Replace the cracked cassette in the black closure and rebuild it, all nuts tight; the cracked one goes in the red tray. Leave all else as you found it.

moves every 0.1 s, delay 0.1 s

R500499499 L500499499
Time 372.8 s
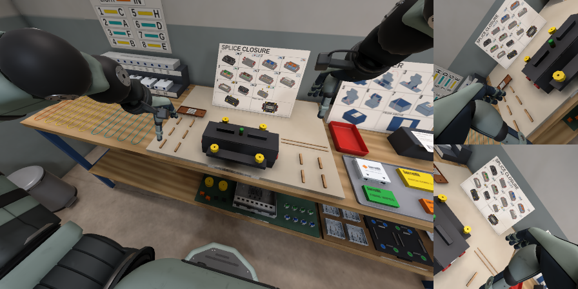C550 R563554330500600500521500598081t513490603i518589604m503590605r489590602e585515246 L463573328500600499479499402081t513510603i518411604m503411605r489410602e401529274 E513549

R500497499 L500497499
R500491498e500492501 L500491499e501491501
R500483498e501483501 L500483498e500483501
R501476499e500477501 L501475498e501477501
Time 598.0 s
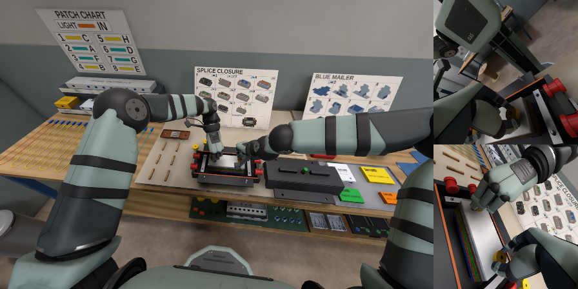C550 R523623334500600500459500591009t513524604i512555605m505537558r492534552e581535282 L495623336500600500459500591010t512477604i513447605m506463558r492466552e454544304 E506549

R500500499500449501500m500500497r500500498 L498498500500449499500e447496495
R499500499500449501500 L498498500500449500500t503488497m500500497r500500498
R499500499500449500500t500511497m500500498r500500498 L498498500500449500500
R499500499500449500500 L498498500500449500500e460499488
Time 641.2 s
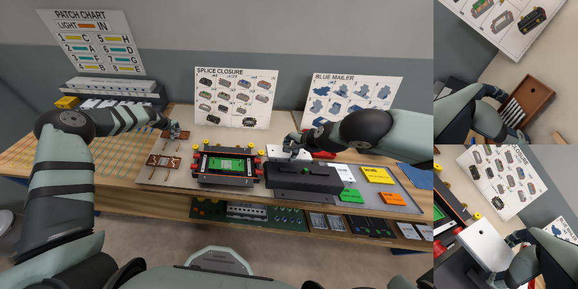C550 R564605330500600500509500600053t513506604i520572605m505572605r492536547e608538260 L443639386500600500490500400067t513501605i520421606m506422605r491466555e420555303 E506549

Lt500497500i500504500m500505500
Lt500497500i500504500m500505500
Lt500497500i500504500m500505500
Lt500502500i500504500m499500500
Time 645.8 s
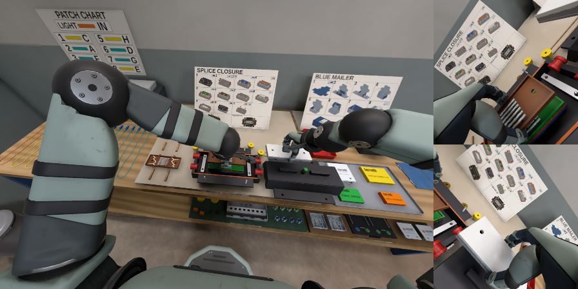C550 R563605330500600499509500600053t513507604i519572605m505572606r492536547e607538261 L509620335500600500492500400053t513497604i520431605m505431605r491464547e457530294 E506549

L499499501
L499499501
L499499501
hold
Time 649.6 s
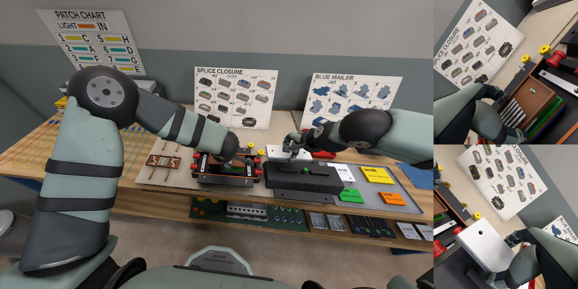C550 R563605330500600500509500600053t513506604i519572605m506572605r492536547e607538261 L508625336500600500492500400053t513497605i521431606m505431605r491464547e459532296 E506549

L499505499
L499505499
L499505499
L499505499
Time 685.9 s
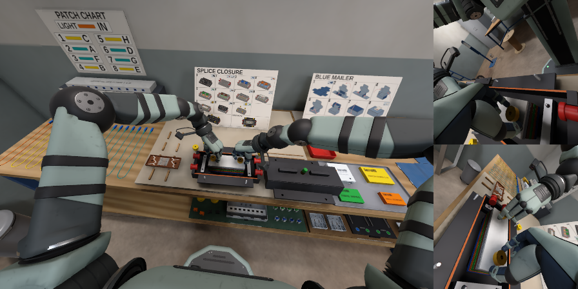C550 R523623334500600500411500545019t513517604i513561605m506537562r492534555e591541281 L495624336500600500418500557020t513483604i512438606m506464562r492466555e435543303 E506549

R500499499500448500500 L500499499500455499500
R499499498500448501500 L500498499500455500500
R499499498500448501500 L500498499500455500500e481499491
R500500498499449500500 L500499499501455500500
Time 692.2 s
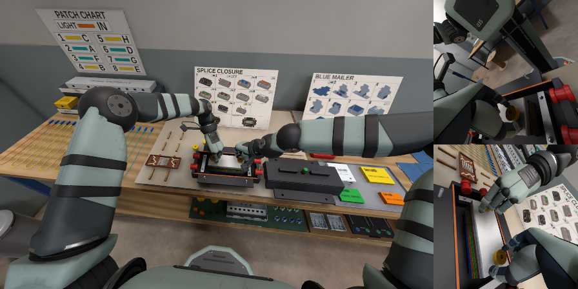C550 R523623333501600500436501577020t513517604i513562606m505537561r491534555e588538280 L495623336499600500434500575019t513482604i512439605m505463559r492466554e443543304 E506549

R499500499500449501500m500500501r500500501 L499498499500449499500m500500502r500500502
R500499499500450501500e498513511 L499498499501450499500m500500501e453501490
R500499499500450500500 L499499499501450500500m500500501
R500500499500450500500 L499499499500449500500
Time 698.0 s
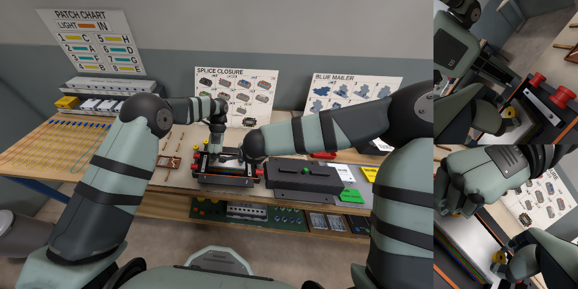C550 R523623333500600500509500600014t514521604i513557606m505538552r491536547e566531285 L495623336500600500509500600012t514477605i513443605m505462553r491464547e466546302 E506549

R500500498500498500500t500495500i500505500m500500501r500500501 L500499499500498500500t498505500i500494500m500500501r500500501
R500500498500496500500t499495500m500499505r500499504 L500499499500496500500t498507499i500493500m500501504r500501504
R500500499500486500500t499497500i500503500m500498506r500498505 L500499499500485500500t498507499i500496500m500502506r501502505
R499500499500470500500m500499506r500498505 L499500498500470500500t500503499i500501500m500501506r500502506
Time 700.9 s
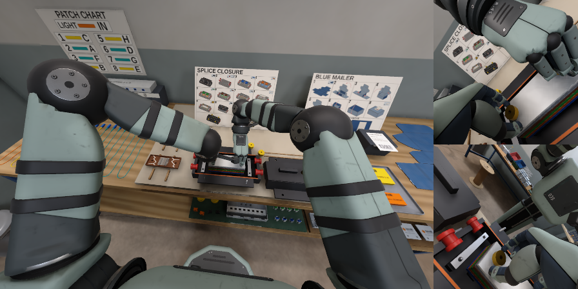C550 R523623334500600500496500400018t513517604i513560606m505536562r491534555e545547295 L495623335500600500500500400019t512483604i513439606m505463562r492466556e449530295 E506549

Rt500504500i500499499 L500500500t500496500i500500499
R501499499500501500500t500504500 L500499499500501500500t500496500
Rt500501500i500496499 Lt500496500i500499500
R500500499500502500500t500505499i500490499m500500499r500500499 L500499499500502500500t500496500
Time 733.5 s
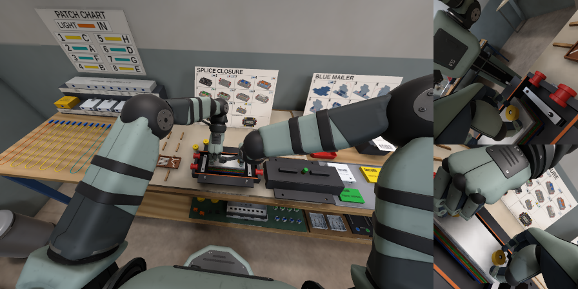C550 R523623333500600500509500600019t512518604i513562606m505537559r492535553e563529283 L495623336500600500510500600018t514482604i514439605m505463557r492465551e467547303 E506549

R500500499500484500500m500500502e523506500 L499499499500478500500r500501504
R500500499500474500500m500500501 L500499500500463500500t499501500m500500503
R500500499500469500500 L500499499500454500500
R500500499500466500500 L499498499500450500500m500500501
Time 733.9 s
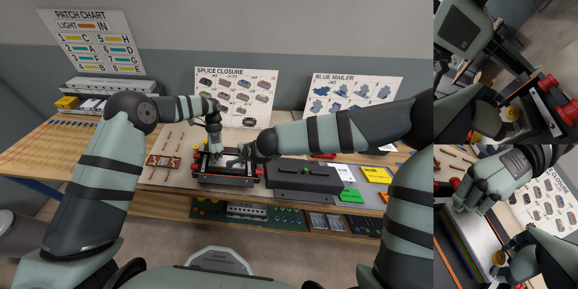C550 R523623333500600500477500597019t512517604i512562606m505537562r492534555e575531282 L495624336500600500464500593019t513483604i513439605m505463562r492467555e454545304 E506549

R500499498500465500500 L499498499500449500500
R500499499500464500500 L499499499500449499500e446500495
R500499499500464500500 L499499499500449499500
R500500500500465500500 L499498499500449499500
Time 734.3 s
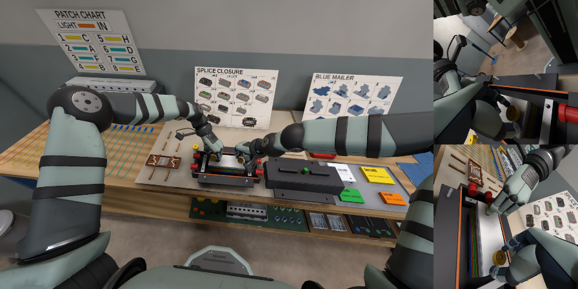C550 R523623333500600500432501574019t512517604i512562606m505537562r492534555e587536280 L495623336500600500410500544019t513483604i513439605m505463562r492467556e431543302 E506549

R500499499500465501500 L499498499500449500500
R500500499500464501500 L500499499500449500500e472499489
R501500499500464500500 L500499499500449500500
R500500500500465500500 L500499500501449499500
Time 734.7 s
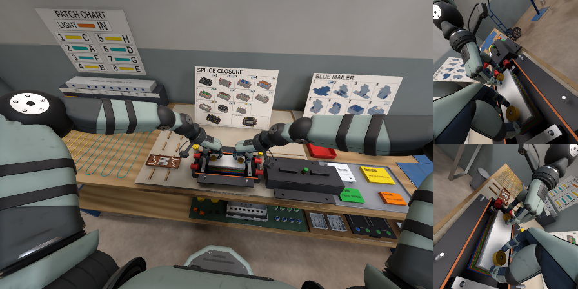C550 R523623334500600500405500531019t512517604i512562606m505537562r492534555e588540282 L495623336500600499404499472019t513483604i513439605m505463562r492467556e419542297 E506549

R500500499500465500500 L500499499501449499500
R500499499500465500500 L501499499500449499500
R500499499500465500500 L502499499500449500500e542482503
R500499499500466500500 L502499499500451500500
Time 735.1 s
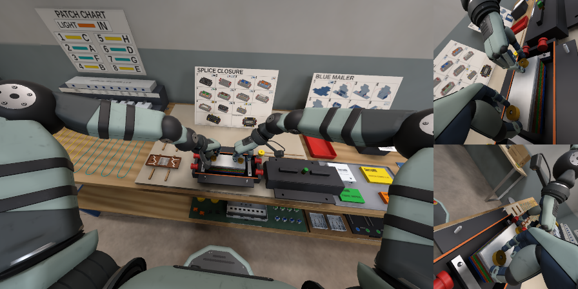C550 R523623334500600500401500487019t512517604i512562606m505537562r492534555e583541285 L495623336500600499440500420019t513483604i513439605m505463562r492467556e424537296 E506549

R501500499500470500500 L502499498501457500500
R500499498500477500500 L501499498501465500500
R500499498500487500500 L501499499500480500500
L500499499
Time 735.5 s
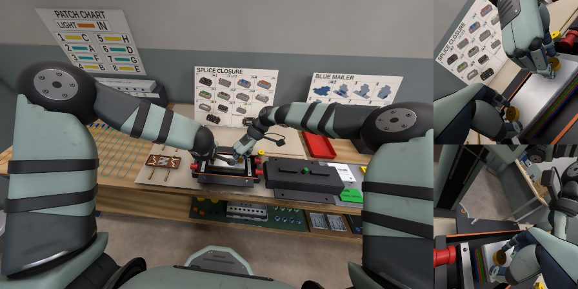C550 R523623334500600500413500450019t512517604i512562606m505537562r492534555e573542290 L495623335500600500492500400019t513483604i513439605m505463562r492467556e444531296 E506549

R499500499 L499500499500499500500
hold
hold
Rt500502501i500497500 Lt500499500i500502500
Rt500504501i500494500 Lt500496500i500504500
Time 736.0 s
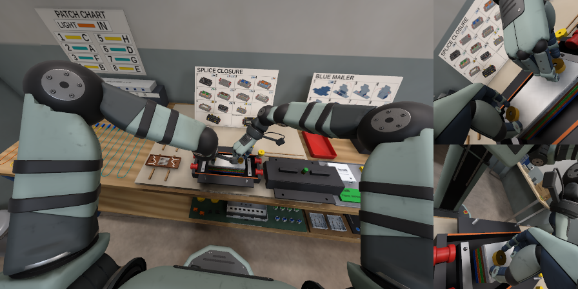C550 R523623334500600500414500449019t512517604i512562606m505537562r492534555e572543291 L495623336500600500494500400019t513483604i513439605m505463562r492467556e447530296 E506549

Rt500505500i500494500 Li500504500
R499499499500501500500t500506500i500494500 L500499499500501500500t500496500i500504500
Rt500506500i500498500 Lt500497500i500505500
R500499499500501500500 L500499499500501500500t500497500i499500500
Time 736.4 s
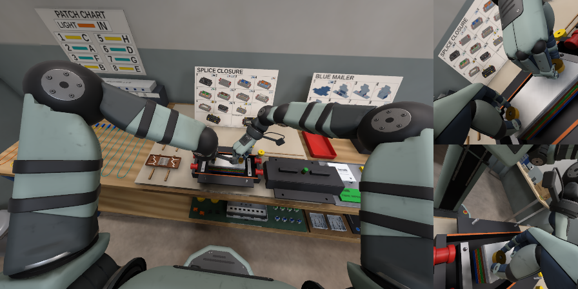C550 R523623334500600500414500449011t512523605i513556606m505537562r492534555e572543291 L495623336500600500494500400012t513478604i513443606m505463562r492467556e446530296 E506549

R500500499500502500500t501506498i501491498r500500499 L499500498500502500500t500497501
R500500499500504500500t502513495i503483494m500500498r500500497 L499500498500505500500t500497500
R500499499500507500500t503519493i504477492m500500497 L499499499500514500500t500496500
R500499499500511500500 L499499500500523500500t500499500i501502500
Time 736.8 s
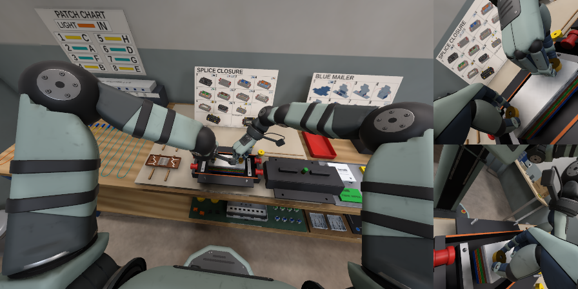C550 R523623334500600500412500453009t512524604i514555606m505537561r492534554e573543290 L495623335500600500488500401011t513476605i512442606m505463562r492467556e445531296 E506549

R500499499500514500500i502479492m500500497r500500498 L499499500500530500500t500493498i501509498m500500499r500500499
R500499498500516500500r500500498e515501495 L499499500501533500500t500485495i502516495m500500497r500500498e456516503
R500499498500516500500m500500497r500500498 L499499500501535500500t500479492i503520493r500500497
R500499499500516500500 L499499500500535500500m500500497
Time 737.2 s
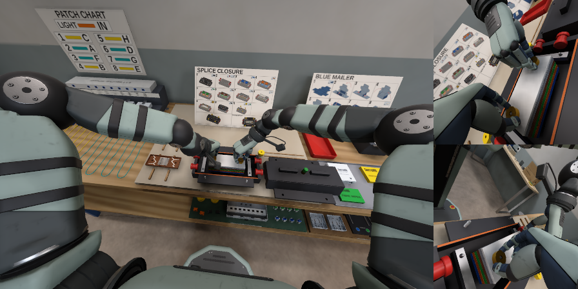C550 R523623334500600500404500472008t510524604i516554606m505537557r492534551e578542289 L495623335500600500447500415009t514475604i512444605m505463561r492467554e430534296 E506549

R500499499500516500500t508519493m500500498r500500498 L499499500500535500500t500480493m500500497r500500498
R500499499500516500500m500500498 L500499501500535500500r500500498
R501499499501516500500 L500499501500535500500m500500497r500500498
R501499499501516500500t509519493m500500498r500501498 L500499500500535500500
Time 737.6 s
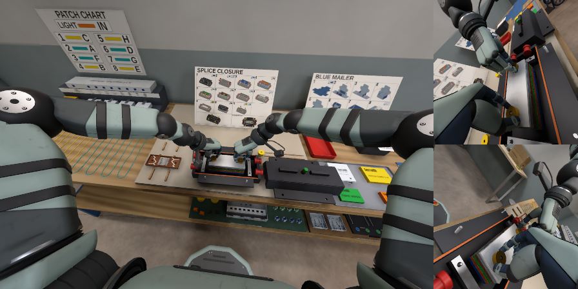C550 R523623334500600500400500497008t509524604i516554606m505537555r492534549e584542285 L495623336500600500410500457008t514475604i513444605m505463557r492467551e419541296 E506549

R500499499500516500500 L500499500500535500500m500500498r500500498
R500499499500516500500t510519493m500501499 L500499500500535500500m500500498r500500498
R500499499500516500500 L500499500500535500500
R501499499500517500500t510519494r500501499e507501496 L500499500500535500500
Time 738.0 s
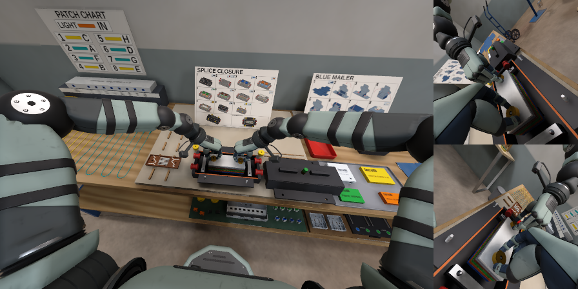C550 R523623334500600500401500517009t510524604i516554606m505537553r492535547e587541283 L495623336500600500400500500008t514475604i513444605m505463554r492467549e421542298 E506549

R501499499500517500500 L501500500500535500500t499481493m500499498r500499499
R500499498500515499500t511520493 L501500500500534500500
R500499498500512499500 L501499499500526500500
R500499499500508500500 L501499499500518501500
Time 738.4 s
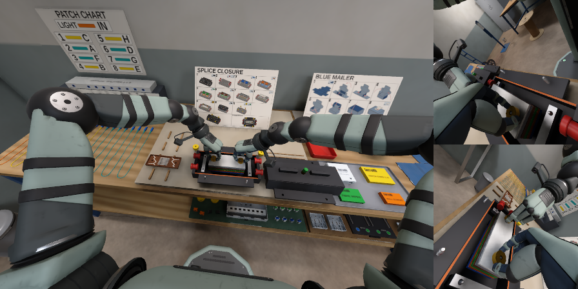C550 R523623334500600500408500538009t510524604i516554606m505538553r492536547e589540281 L495623336501600500411501546009t515475604i513444605m505462552r492466548e430543301 E506549

R500499499500497500500 L500499499500494500500t498481493r500499499
hold
hold
Rt511520493
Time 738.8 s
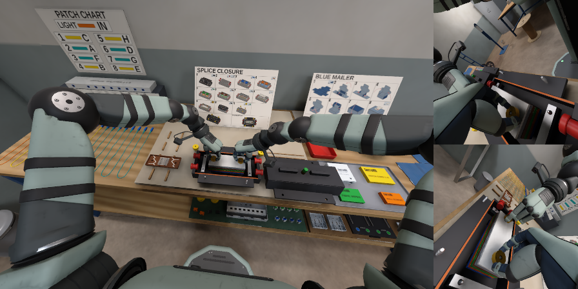C550 R523623334500600500407500537010t512524604i516554606m505538553r492536547e589540281 L495623336501600500410501544009t513474604i513444605m505462552r492465547e431543302 E506549

hold
L500500499500501500500
L501500499500502501500
L501500499500507501500
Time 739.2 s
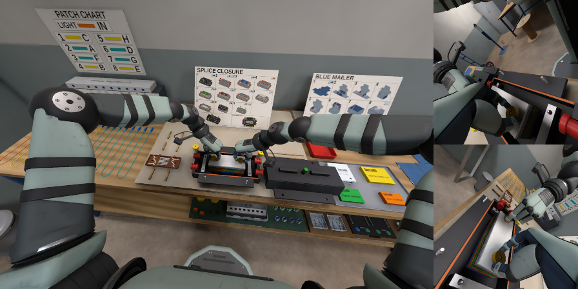C550 R523623334500600500407500537010t512524604i516554606m505538553r492536547e589540281 L495623336501600500411501545009t513474604i513444605m505462552r492465547e431543302 E506549

L501500499500518501500
L501501499500524500500
L501500499500521500500
L500500498500516500500
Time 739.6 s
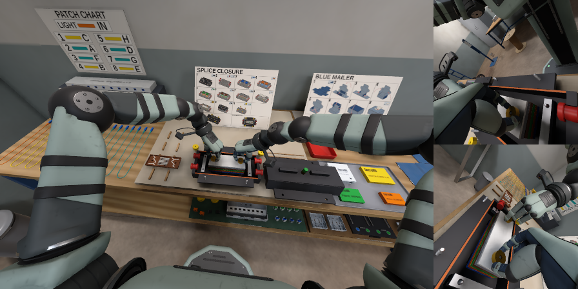C550 R523623334500600500407500537010t512524604i516554606m505538553r492536547e589540281 L495623336500600500426500567009t515475604i512444605m505462552r492465547e439543303 E506549

R500499499500500500500 L500500499500496500500
hold
L499499498t496480493r499499500
hold
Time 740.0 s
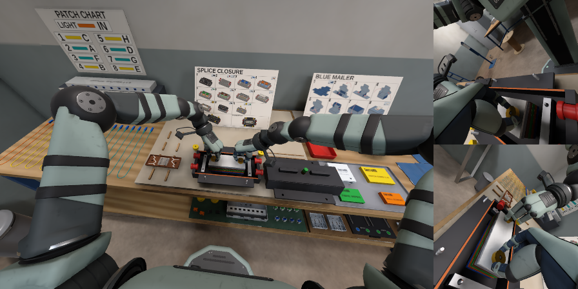C550 R523623334500600500407500537010t513523604i516554606m505538553r492536547e589540281 L495623336500600500424500565009t514475604i513444605m505462552r492464547e439543303 E506549

hold
L501500499500501500500
L501501499500505500500
L501501498501515500500
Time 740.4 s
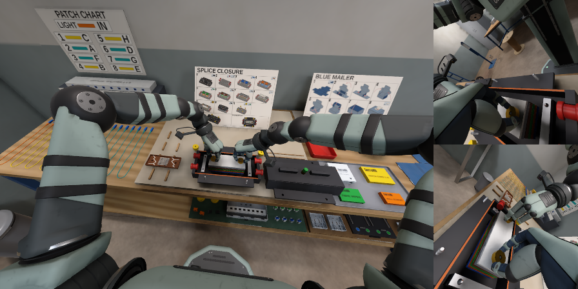C550 R523623334500600500407500537010t513523604i516554606m505538553r492536547e589540281 L495623336500600500425500566009t513475604i513444605m505462552r491464547e439543303 E506549

L501501498501526500500
L501501499500534500500
L501501499500535500500
L502501499500528500500
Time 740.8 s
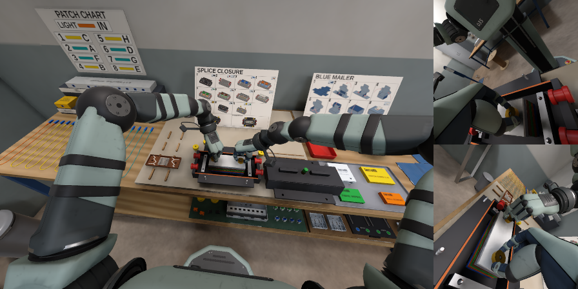C550 R523623334500600500407500537010t513523604i516554606m505538553r492536547e589540281 L495623336500600500453500588008t515474604i513445605m505462552r491464547e448544304 E506549

L502501498500520500500
L502501498500515500500
L502501498500514500500
L502500498500514500500
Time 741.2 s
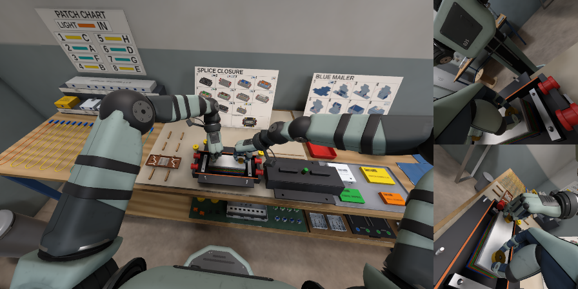C550 R523623334500600500407500537010t513523604i516554605m505538553r492536547e589540281 L495623336500600500478500598007t518473604i513445605m505462552r491464547e457545304 E506549

L502501498501514500500t492482493i503518494
L502501498501518500500
L502500498500521500500
L503501498500515500500
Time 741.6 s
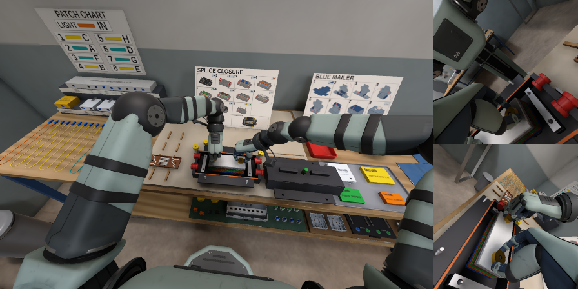C550 R523623334500600500407500537010t513523604i516554606m505538553r492536547e589540281 L495623336500600500501500600007t518473604i513445605m505462552r491464547e463546303 E506549

L503501497500507500500t490482493i503519493
hold
hold
R500499499500500500500 L500499498500500500500
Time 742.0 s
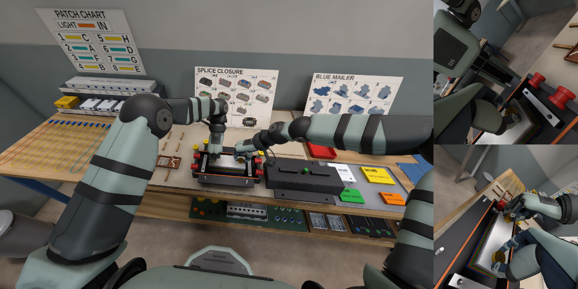C550 R523623334500600500407500537010t513523604i516554605m505538553r492536547e589540281 L495623336500600500509500600007t518473604i512445605m505462552r491464547e466546302 E506549

hold
hold
Lt490483493i504520493
hold
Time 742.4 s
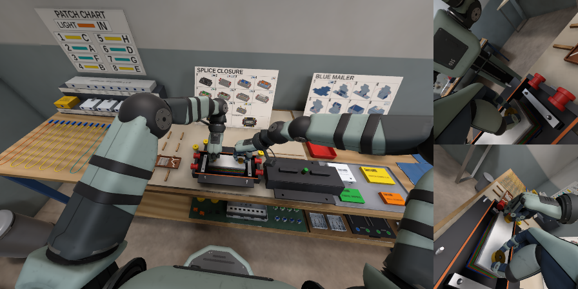C550 R523623334500600500407500536010t513523604i516554605m505538553r492536547e589540281 L494623336499600500508500600007t517473604i512445605m505462552r491464547e466546302 E506549

L500499498500500500500
hold
Li500514494
Ri500482493
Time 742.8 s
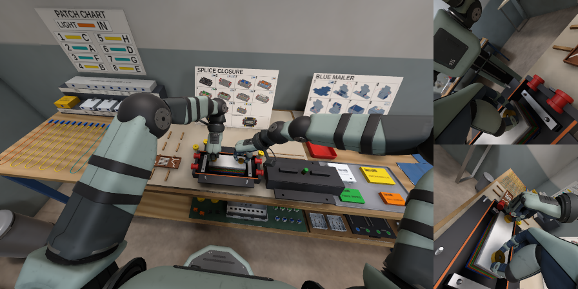C550 R523623334500600499407500536010t513523604i516553605m505538553r492536547e589540281 L493623336499600500508500600004t512472604i516450604m505462552r491464547e466546302 E506549

Lt496482493i500511496
hold
Ri502484494
Rt505513497i501490497 Lt498489496i501508497
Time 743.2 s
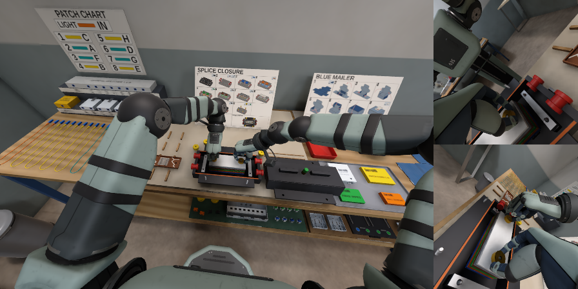C550 R523623334500600499407500536011t514522604i514553605m505538553r492536547e589540281 L493623336499600500508500600004t511472604i514449604m505462552r491464547e466546302 E506549

Rt501502500i500498500 Lt499498499i500502499
Rt500499500i500501500 Lt500501500i500500499
Li499500500
Rt501500500i500501500 Lt499500500i500499500
Rt501500500 Lt498500500
